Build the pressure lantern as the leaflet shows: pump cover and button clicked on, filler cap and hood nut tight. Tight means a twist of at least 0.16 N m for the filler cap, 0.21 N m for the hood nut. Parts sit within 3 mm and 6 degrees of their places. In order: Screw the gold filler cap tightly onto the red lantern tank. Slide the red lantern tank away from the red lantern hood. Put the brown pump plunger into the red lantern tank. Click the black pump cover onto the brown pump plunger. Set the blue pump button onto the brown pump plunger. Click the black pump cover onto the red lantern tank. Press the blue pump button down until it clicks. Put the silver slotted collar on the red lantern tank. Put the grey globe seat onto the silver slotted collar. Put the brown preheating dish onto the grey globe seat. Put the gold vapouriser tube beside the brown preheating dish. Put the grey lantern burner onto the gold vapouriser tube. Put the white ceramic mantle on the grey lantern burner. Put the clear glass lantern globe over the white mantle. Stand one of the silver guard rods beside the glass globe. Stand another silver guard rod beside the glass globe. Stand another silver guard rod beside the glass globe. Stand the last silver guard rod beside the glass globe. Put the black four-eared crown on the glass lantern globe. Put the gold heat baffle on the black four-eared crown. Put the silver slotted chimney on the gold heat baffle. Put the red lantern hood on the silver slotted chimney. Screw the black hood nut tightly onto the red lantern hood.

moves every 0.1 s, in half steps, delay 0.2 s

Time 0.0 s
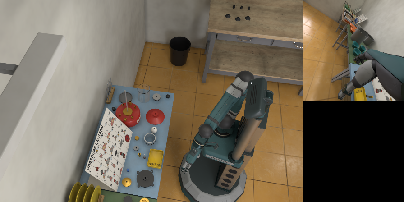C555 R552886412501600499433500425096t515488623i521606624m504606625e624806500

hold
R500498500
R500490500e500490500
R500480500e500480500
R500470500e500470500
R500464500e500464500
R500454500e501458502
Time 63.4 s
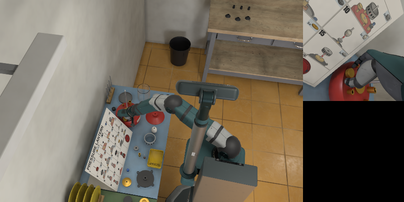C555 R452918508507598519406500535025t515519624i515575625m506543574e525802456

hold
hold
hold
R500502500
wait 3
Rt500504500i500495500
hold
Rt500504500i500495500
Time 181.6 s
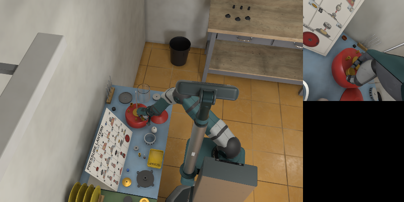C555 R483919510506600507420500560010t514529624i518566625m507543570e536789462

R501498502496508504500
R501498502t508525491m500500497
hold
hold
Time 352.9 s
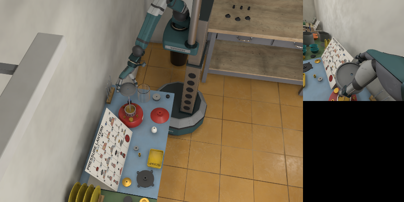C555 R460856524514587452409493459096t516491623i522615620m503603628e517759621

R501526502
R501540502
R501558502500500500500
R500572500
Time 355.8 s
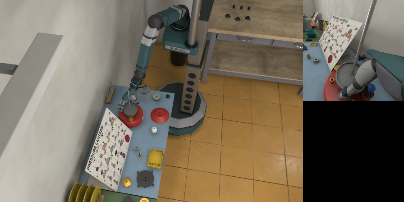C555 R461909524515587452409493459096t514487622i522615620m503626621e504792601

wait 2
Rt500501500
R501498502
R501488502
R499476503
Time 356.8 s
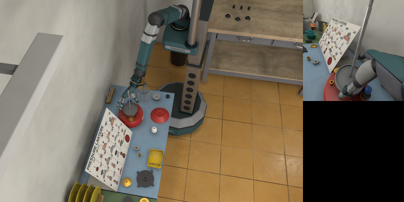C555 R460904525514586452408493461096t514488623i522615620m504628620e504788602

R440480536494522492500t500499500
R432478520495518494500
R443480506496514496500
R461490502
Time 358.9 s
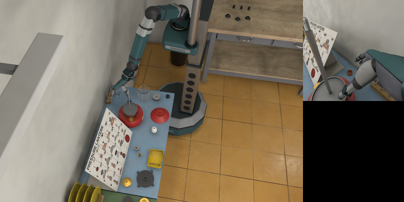C555 R444896533511583445402498478072t515488623i515606623m506544575e499783609

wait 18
R490504498498502501500t500506502i500494502
R478510495497504499500t500517502i500482502
R461526488495508498500t500516501
R447542479493510499500i500488500
R438562470493508499500t500507499i500490500
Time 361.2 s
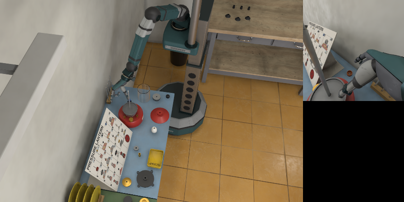C555 R442897532510582444402498479063t515493625i515599625m506544574e498785609

R436574465495508498500t500512500i500490500
R445588469495508498500t500508500i500493500m500500499
R457596477495506498500t500504500m501500500
R472594485495504498500t500503500i500498500
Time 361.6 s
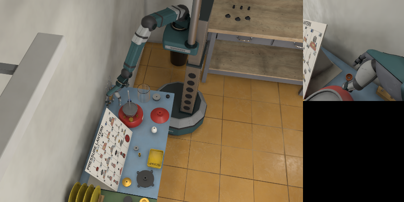C555 R431908526508580440401499485040t515508624i515582626m506544574e493800606

R483584493496504500500t500499500i500499500
R490562498496504500500t501509499i501489499m500500499
R496538500t500502500i500499500m499500500
R498516501
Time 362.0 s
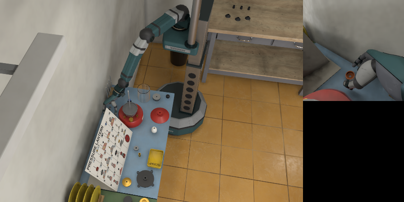C555 R425927522508578438401500488032t515514624i515578626m507544574e490822604

R499506503498500501500i499505500
hold
Ri500501500
hold
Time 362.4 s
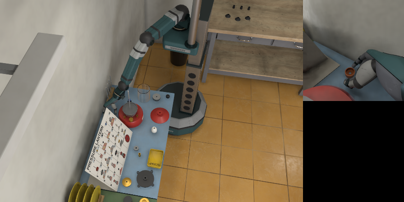C555 R424932522507577436401500489029t515516624i515577625m506544574e490828604

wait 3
R492504493
R485508487
R482518486
R486526489
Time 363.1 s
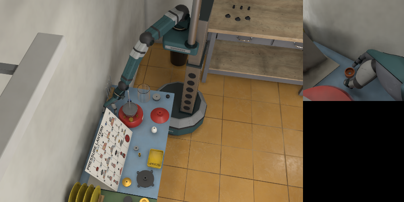C555 R424932521507577436401500489030t515516624i515578625m506544574e490829604

R490526494
R496518497
R498508501
hold
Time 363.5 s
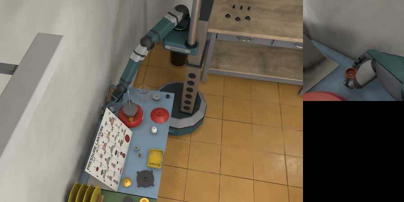C555 R421937519507577436401500490030t515516624i515578625m506544574e490838605

hold
R501500502500500500500t500505500i500495500
hold
R500500500t499505500i500495500
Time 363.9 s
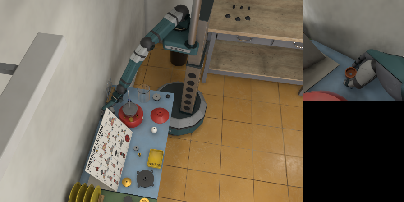C555 R421938519507577436401500490030t516516625i515578625m506544574e490840605

Rt499505500i500495500
Rt499505500i499495500
Ri499495500
Rt499502499i500497499
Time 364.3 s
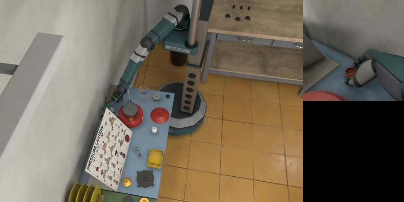C555 R421938519507577436401500490022t516521625i515572626m506544574e490840605

Rt500507498i501493498m500500499
Rt501512497i502488497m501500497
Rt500508499i501493499
R501494502t500505499i501495499m500500497
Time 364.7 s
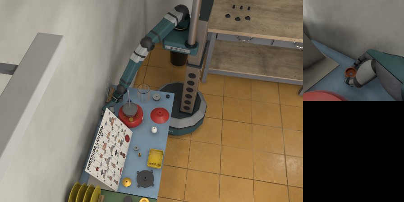C555 R421938519507577436401500490020t516522624i515570625m506544573e490840605

R501484502m500500497
R506462504m500500497
R517438507i500495499m500500497
R526416512
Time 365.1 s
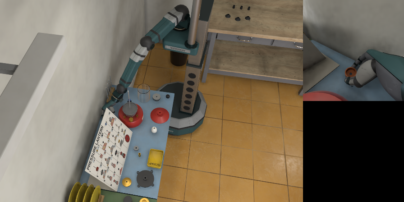C555 R421936519507577436401500490020t516522624i516570625m506544569e490838605

R532402515500498500500t500507499i500494499m500500497
R537392515t500509499i501493499m500500497
R538390515502498499500t500510498i501491498
R538392515502498499500t500511498i501490498m500501498
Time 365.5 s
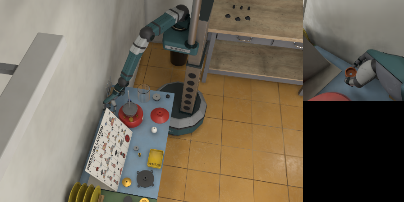C555 R426919522507576436401500489020t516522624i515570625m506544566e490818604

R537392515502498499500t500512497i501488497m500501498
R539392516502498499500t501512497
R540392518500496500500i502488497
R543394519
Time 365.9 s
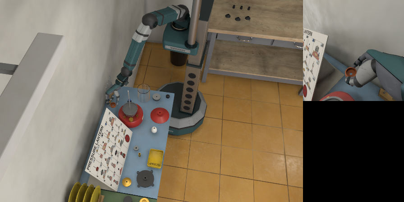C555 R433897526508577436401500487019t515523624i515570625m506545563e495794607

R545396523
R549398523502496499500
R552398519502496499500
R556406510502494499500
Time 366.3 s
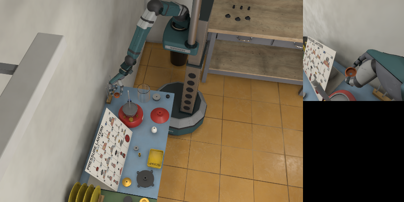C555 R441875530509576436401500486019t516523624i515570625m506545563e503774614

R556422497502492499500
R550444484500492500500
R537472480500494500500t500510498i501490498
R522490482500496500500t500506499i501494499
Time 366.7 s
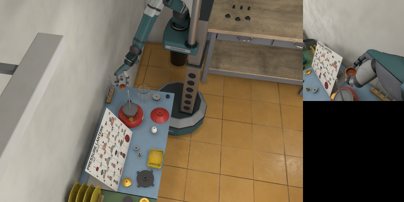C555 R452858532512577437402500481019t516523624i515570625m506545563e513760622

R511498490t500505499i500495499m500500501
hold
R503500501500500500500m500500502
hold
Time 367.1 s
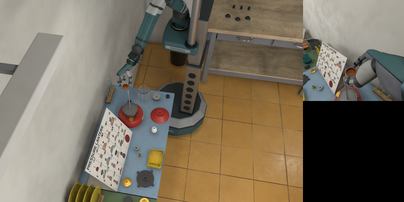C555 R456856529514577437402500479020t515523624i515570625m506545563e516758623

hold
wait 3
R507500492500498500500
R514500484500496500500
R519502480500496500500
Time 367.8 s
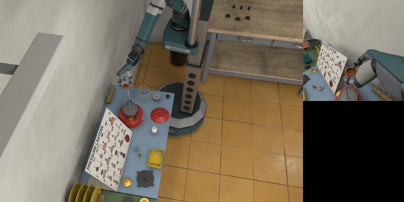C555 R456856529514577437402500479020t515522624i515570625m506545565e516758623

R517502480500496500500
R510506488
R504510496
R502514499
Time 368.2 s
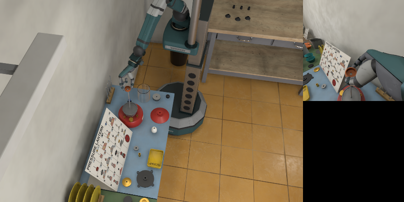C555 R460856525516577438403500476020t515522624i515570625m506545565e517759621

R500516500
R500526500500500500500
R500538500
R501556502
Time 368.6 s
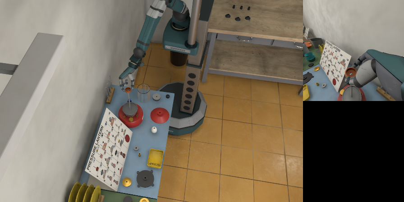C555 R460859525516577438403500475020t515522624i515570625m506545565e516760620

R500570500
R500580500
R500580500
R501580502
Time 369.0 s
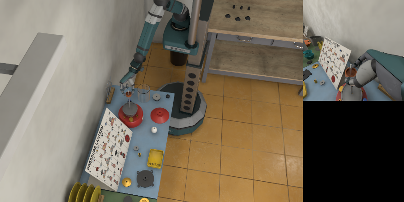C555 R460872525516577438403500475020t515522624i515570625m506545565e513766615

R501580502
R499580503
R498580501
R498578501
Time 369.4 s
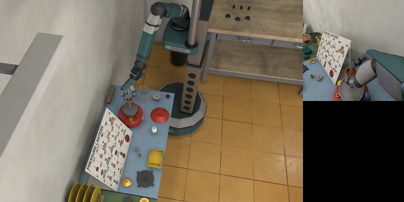C555 R460888525516577438403500475020t515523624i515570625m506545565e508776608

R501574502
R501558502
R499540503
R498526501
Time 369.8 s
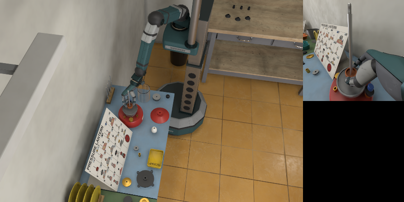C555 R460904525516577438403500475020t515523624i515570625m506545565e504787603

R498516501
R500508500
hold
hold
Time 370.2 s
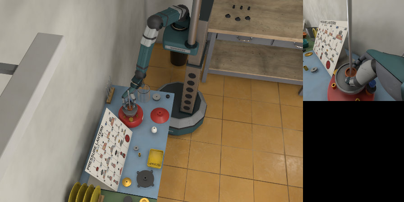C555 R460909525516577438403500475020t515523624i515570625m506545565e503793601

hold
Rt500503500i501497500
R500498500t500501500i500500501
R500496500t500498500i500502500
R499496503t500496500i500504500
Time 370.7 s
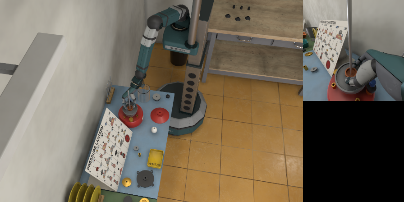C555 R460909525516577438403500475020t515522624i515570625m506545565e503793601

R499496512502500499500t500494500i500506499m500499502
R499492525503502501500i500505500m500499505
R499482547504502500500m500500506
R498474568509504500500m500500506
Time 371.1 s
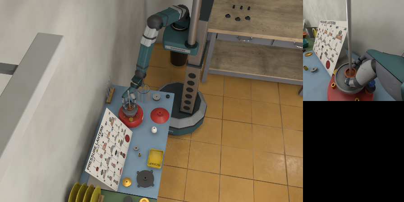C555 R460908526516577438403500476026t515519624i515575625m506545565e503792601

R498464586511506499500m500500505
R499460597511506499500
R499458603511508499500
R498458604513508498500
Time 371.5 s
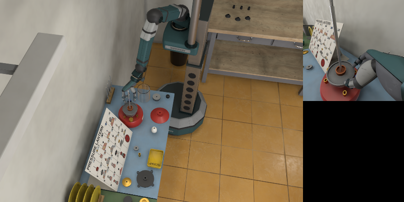C555 R459904538514580441402501478030t515516624i515577625m506544573e502783607

R498458604513508496500
R498458604513510496500
R496458605512510496500
R496458605512510496500
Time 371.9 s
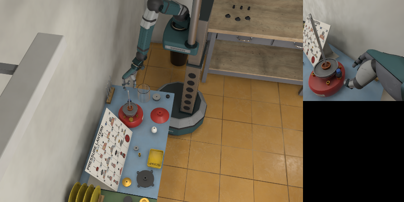C555 R459895559512584447401504484030t515516624i515577625m506544574e503770618

R496458605513512494500
R497458606513514494500
R497458606513514494500
R497458606513514491500
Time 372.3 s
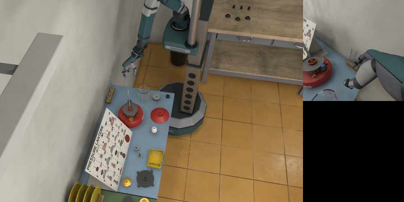C555 R459887581510588453401508492030t515516624i515577625m506544574e507758631

R497458606513516489500
R497458606513518489500
R495458607511520490500
R496458609510520488500
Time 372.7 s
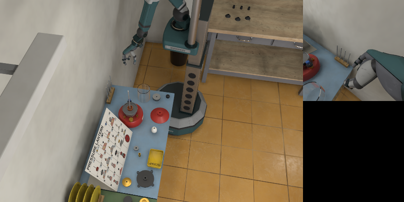C555 R458878602511591459401513503030t515516624i515577625m506544574e514749645

R497458611510522488500
R497458611507524488500
R497458611507528488500
R496458614505530488500
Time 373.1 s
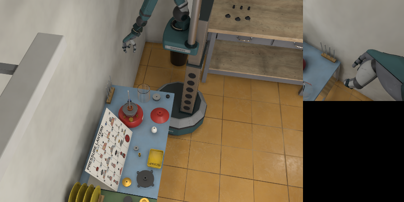C555 R458870623512592463404520519030t515516624i515577625m506544574e525743657

R496460614505530488500
R496460614503530487500
R497460615503532487500
R498460617503532487500
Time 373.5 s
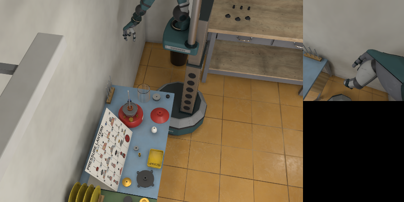C555 R458862644512592463411527538030t515516624i515577625m506544574e536740664

R499460616501532488500
R498460614500532487500
R498464608500528487500
R498468595500522487500
